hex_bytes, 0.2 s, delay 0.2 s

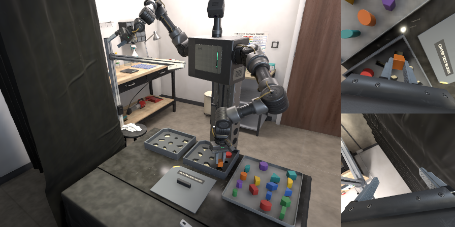R -381 158 1455, -86 50 7, -31 -41 -86, 110. L 241 739 925, 0 100 0, -98 0 -18, 27. Base. Camera 815, -2 43 90, 100 4 0

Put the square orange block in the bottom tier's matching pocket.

8008008008008008000008067FD818800800800FFC800800800
